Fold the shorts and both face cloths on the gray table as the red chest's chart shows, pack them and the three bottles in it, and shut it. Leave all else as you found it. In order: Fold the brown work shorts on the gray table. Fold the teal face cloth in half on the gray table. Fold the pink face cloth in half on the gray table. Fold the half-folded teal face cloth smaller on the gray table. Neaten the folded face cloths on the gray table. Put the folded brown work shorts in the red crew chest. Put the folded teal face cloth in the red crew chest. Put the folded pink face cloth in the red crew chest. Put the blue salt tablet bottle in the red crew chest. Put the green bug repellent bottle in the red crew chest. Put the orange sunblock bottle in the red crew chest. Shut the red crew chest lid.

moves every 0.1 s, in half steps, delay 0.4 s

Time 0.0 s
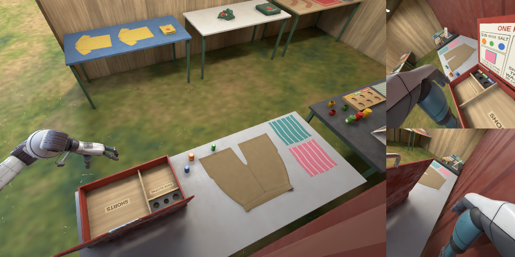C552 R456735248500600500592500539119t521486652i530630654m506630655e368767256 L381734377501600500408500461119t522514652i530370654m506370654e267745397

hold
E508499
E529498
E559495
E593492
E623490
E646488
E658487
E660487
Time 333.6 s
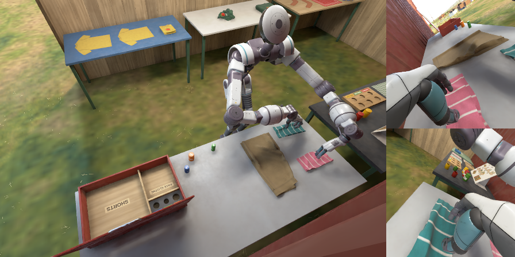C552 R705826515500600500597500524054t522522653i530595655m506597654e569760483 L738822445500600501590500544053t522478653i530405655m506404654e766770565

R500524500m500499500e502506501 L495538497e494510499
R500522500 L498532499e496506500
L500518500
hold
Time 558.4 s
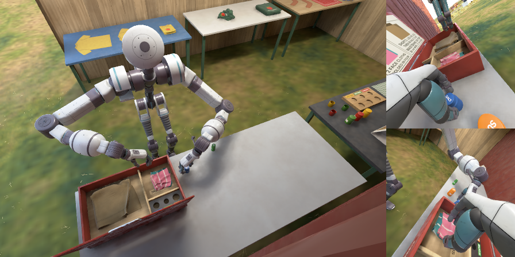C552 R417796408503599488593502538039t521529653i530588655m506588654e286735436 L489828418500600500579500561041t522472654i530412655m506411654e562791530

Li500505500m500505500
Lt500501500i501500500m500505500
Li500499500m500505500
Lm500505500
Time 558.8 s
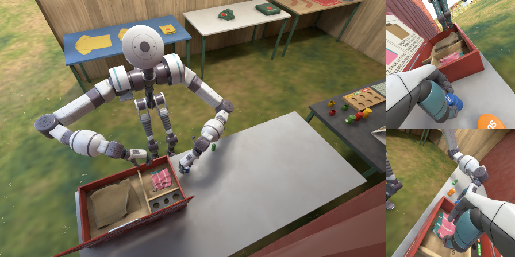C552 R417796408503599488593502538039t521529653i530588655m506588654e286735436 L489828418500600500579500561034t522469653i530415655m506414654e562791530

Lm500505500
Lt500496499i500503499m500500499
Lt500492499i500505499m500500499
hold
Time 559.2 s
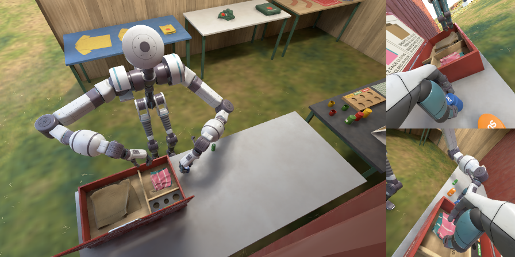C552 R417796408503599488593502538039t521529653i530588655m506588654e286735436 L489828418500600500579500561030t522469653i530417655m506420654e562791530

Lm500502499
Lt500493499i500505499
Lt500492498i500506499m500503499
hold
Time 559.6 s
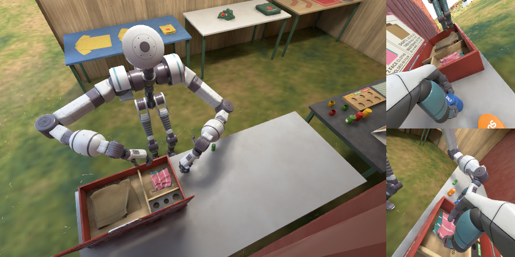C552 R417796408503599488593502538039t521529653i530588655m506588654e286735436 L489828418500600500579500561027t522467653i530418654m506421654e562791530

Lt501491498i500506499m500504499
L500494500
L500480500t501491498
L499466497
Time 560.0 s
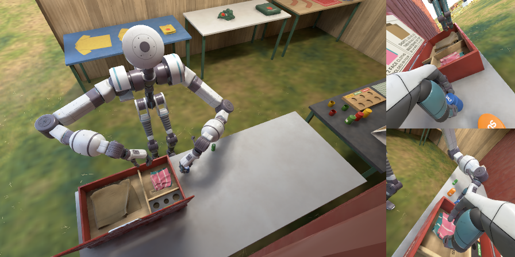C552 R417796408503599488593502538039t521529653i530588655m506588654e286735436 L489828418500600500579500561026t521466653i530419654m506422654e562791530

L499458497
L497454498t501490498i499507498e509478484
L498450496t501489498i499508498
L496444491t501487497i499509497m500504498
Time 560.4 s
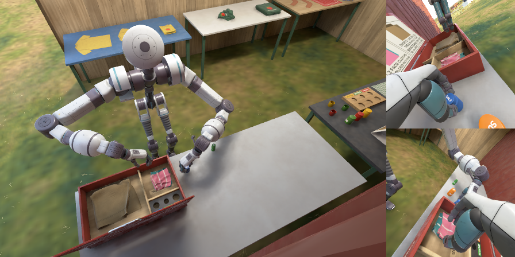C552 R417796408503599488593502538039t521529653i530588655m506588654e286735436 L489824418500600500579500562025t522466653i530419655m506422654e563790530

L491444488502500501500
L487440483t501487497m501505499
L483440477m501504499
L479442469
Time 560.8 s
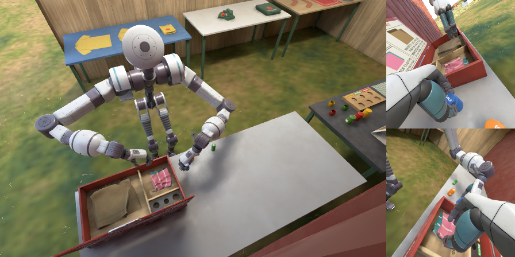C552 R417796408503599488593502538039t521529653i530588655m506588654e286735436 L488816417500600500579500562025t522466653i530419655m506422654e564787527

L471446462
L466452455
L463458449
L458466444
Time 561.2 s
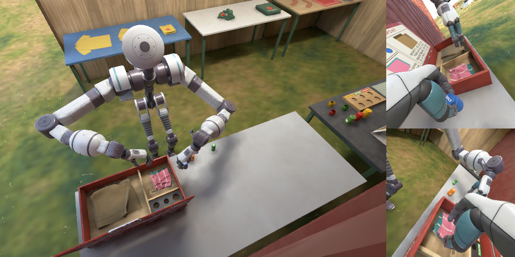C552 R417796408503599488593502538039t521529653i530588655m506588654e286735436 L486804414500600500579500562025t522466653i530420654m506422654e564783520

L455474442
L453480438
L452488435
L453492434
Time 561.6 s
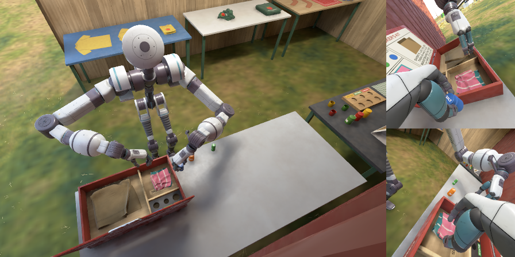C552 R417796408503599488593502538039t521529653i530588655m506588654e286735436 L478793403500600501579500561025t522466653i530420654m506422654e557779504

L453496434
L452500435
L452506435
L454508436e453486450
